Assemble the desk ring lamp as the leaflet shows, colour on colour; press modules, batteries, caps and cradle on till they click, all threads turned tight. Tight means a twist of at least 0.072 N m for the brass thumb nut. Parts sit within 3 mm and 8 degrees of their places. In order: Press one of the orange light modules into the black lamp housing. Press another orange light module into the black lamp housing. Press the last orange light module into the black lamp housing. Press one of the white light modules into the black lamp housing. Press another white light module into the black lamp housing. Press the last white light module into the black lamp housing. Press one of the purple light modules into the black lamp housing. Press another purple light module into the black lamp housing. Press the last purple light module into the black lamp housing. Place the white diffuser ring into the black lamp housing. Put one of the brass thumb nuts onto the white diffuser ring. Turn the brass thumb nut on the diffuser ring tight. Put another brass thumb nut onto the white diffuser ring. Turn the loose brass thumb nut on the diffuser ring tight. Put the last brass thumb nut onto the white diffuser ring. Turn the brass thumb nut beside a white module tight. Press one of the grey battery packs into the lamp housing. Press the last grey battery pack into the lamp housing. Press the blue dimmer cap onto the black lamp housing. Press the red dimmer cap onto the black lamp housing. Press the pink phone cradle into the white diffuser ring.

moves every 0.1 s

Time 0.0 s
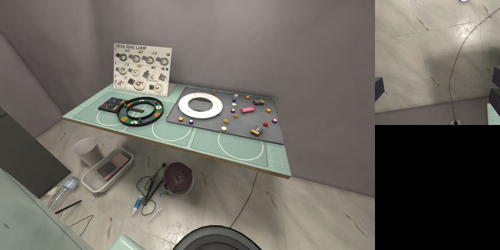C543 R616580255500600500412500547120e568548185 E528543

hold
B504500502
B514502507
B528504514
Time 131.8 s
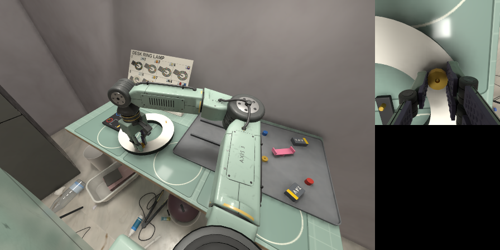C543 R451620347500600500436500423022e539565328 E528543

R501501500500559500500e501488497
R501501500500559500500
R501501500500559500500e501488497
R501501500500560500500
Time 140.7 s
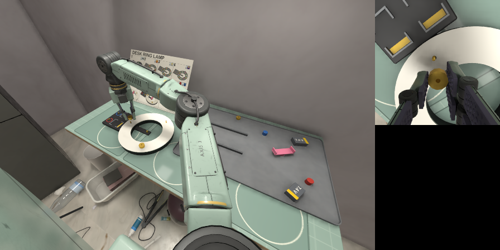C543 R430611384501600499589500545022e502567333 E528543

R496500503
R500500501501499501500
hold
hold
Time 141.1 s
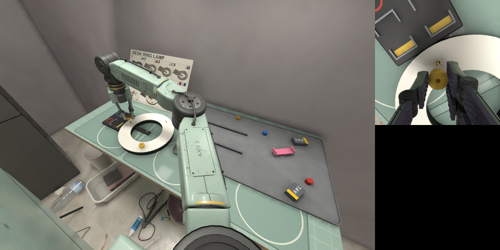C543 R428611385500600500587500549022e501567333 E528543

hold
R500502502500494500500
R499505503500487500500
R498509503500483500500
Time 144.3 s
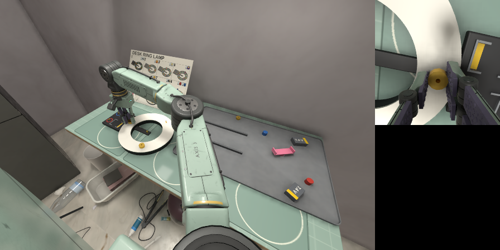C543 R427620386500600500408500539022e500570334 E528543

R500502501500560500500e500499500
R500502501500560500500
R500502501500561500500
R500502501500560500500e500498500
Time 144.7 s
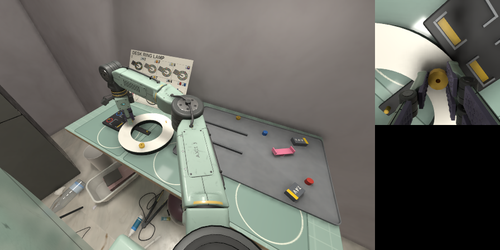C543 R427620386500600500473500596022e500570334 E528543

R500502501501555500500
R500502501501536500500
R501502501500513500500
hold
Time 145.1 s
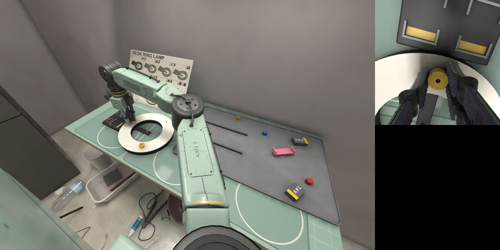C543 R427620386500600500525500597022e500569334 E528543

hold
R501502501500500500510
R501502501500500500509
hold
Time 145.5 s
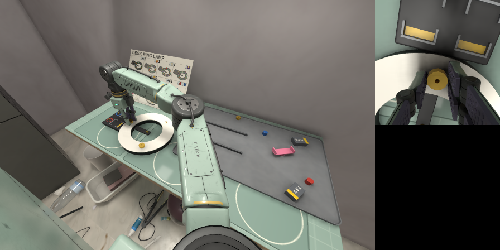C543 R428620386500600500525500597030e500569334 E528543

hold
R499499500500487500500
R499498500500463500500
R500498500500447500500e499499500
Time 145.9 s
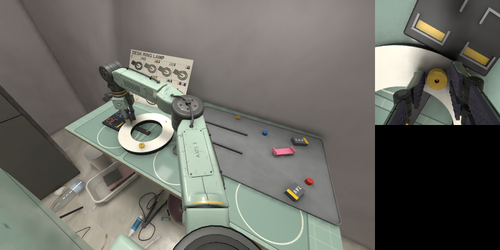C543 R427620386500600500490500599031e500570334 E528543

R500499500500441500500
R500499500500440500500e500501500
R500501500500440500500
R500500500500440500500e500500500
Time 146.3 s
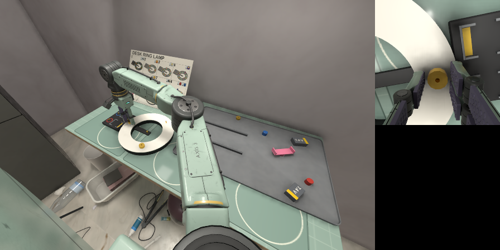C543 R428620386500600500417500555031e500571334 E528543

R500500500500439500500
R500500501500439500500e500498499
R500500501500441500500
R500500501500440500500
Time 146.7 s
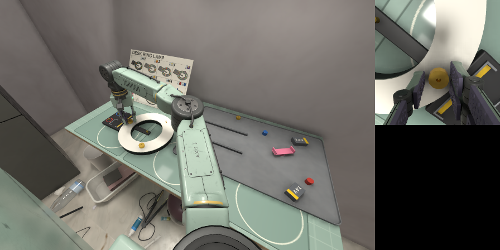C543 R428619387500600500405500468032e500570334 E528543

R499500500500441500500e499501500
R500500500500441500500
R500500500500440500500e502499499
R500501500500440500500
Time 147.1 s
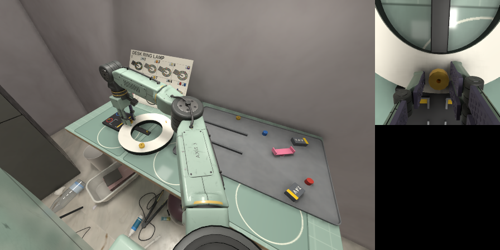C543 R428620387500600500465500406031e500571334 E528543

R500500500500440500500
R499500500500440500500e501500499
R499500500500441500500
R500500500500441500500
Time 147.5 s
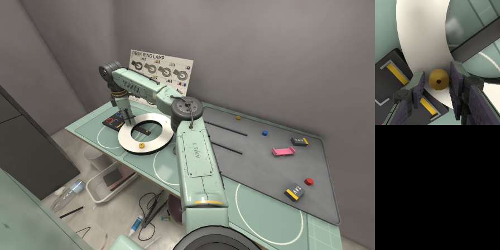C543 R427620387500600500550500413031e499571334 E528543

R500500500500440500500e500500500
R500500500500453500481
R500500500500478500500
R500500500500494500500
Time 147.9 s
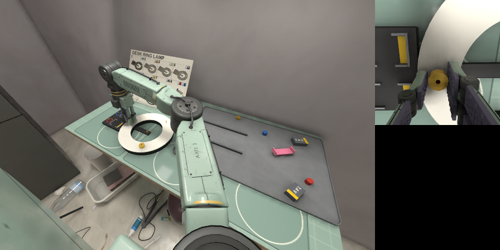C543 R427620386500600500588500452023e499571334 E528543

R500500500
hold
hold
hold
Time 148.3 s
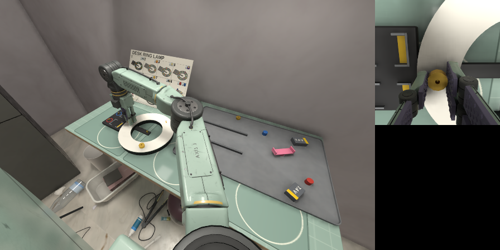C543 R427620386500600500588499452022e499571334 E528543

hold
R499500500500513501500
R500501500500537500500e500498500
R500501501500554500500
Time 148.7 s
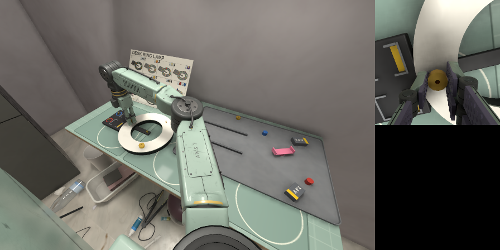C543 R427620386500600500566500425022e499571334 E528543

R500501501501560500500
R499501501501561500500e500498500
R499501501500560500500
R499501501501560500500
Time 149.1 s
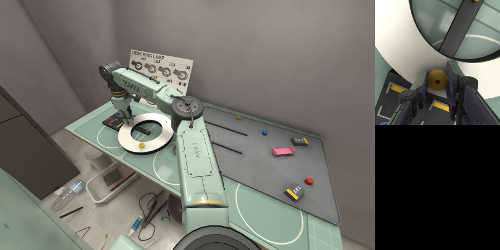C543 R427619386500600500483500402022e499571334 E528543

R500501501501561500500e502499500
R500501502501561500500
R500501502501560500500
R500501502501560500500e501499500
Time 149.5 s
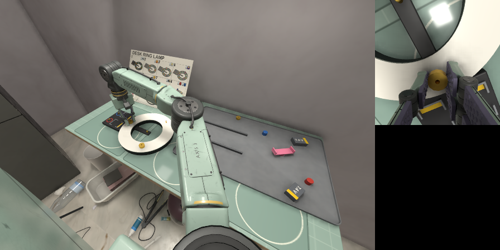C543 R427620386500600499412500452022e500571334 E528543

R500501502501561500500
R500501502501561500500e501498500
R500501502501560500500
R500501502501560500500e500497500
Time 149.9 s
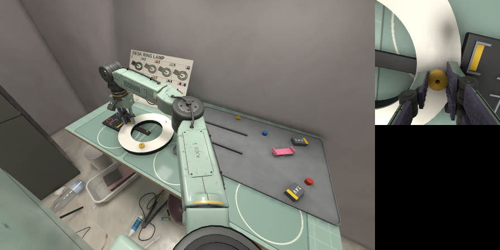C543 R427620386500600500408500539022e500571334 E528543

R501501502500560500500
R501501502500560499500
R501501501500561499500e501497499
R501501501500561499500
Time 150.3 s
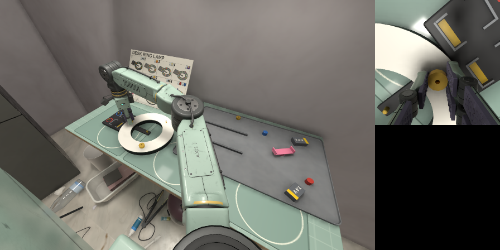C543 R427620386500600500472500596022e500570334 E528543

R501501501500561500500
R501501501500546500500e501499500
R501501501500522499500
R501501500500506499500
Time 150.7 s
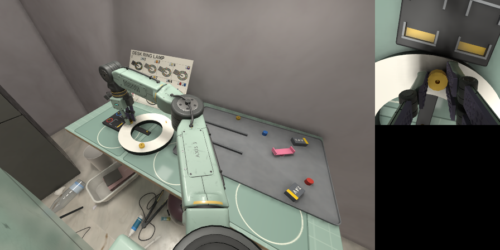C543 R427620386500600500525500597022e500569334 E528543

hold
hold
R501501500500500500510
R501501500500500500509
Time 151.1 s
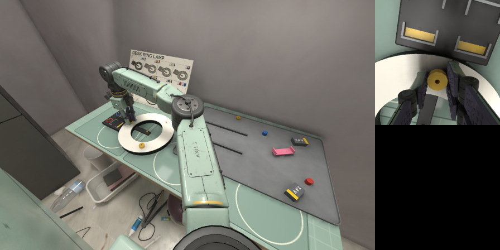C543 R427620386500600500526500597026e500569334 E528543

hold
hold
R500499500500486500500
R500499500500463500500
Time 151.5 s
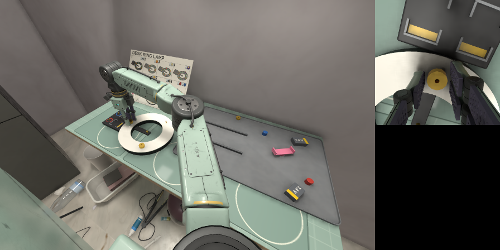C543 R427620386500600500511500599031e500570334 E528543

R500500500500446500500e499500500
R500500500500440500500
R500499500500441500500
R500500500500441500500e500500500
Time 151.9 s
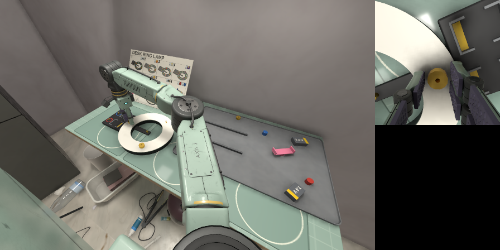C543 R427620386500600500431500572031e500571334 E528543

R500500501501441500500
R500500501501439500500
R500500500500440500500e499499500
R500500500500441500500
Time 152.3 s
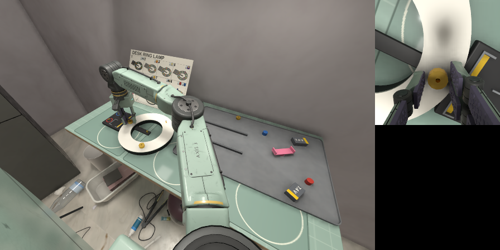C543 R427620386500600500400500491031e500570334 E528543

R500499500500440500500
R500500500500440500500e500500500
R500501500500441500500
R500500500500441500500
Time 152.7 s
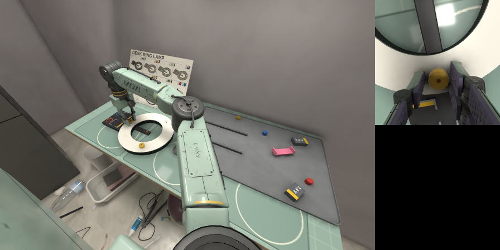C543 R428620386500600500445500416031e500571334 E528543

R500500501500440500500e498500500
R499500500500441500500
R499500500501440500500
R500500500501440500500e500500501
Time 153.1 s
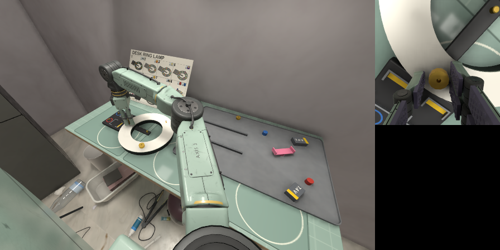C543 R427620387500600500530500404031e500572334 E528543

R501500500500439500500
R500500500500439500500e499497500
R499501500500453500481
R500500500500477500500
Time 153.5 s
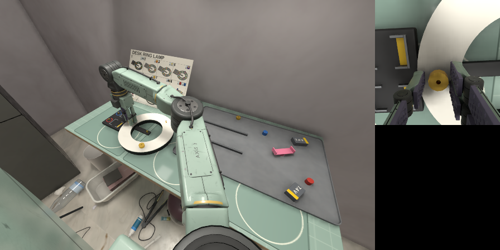C543 R427620387500600500587500451030e500571334 E528543

hold
hold
hold
hold
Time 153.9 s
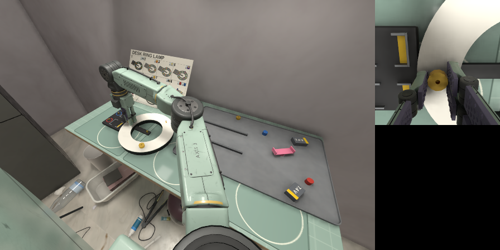C543 R427620387500600500588500452023e500571334 E528543

hold
hold
R500500500500513500500
R500500500500537500500
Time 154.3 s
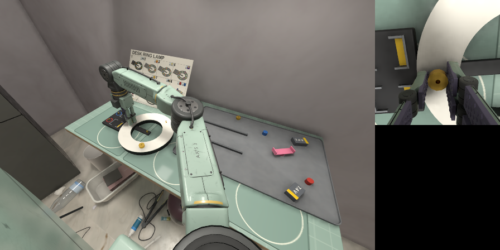C543 R427620386500600500579500439023e500571334 E528543

R500500500500554500500e501500500
R500500501500559500500
R500500501500560500500e499497500
R500500501500560500500
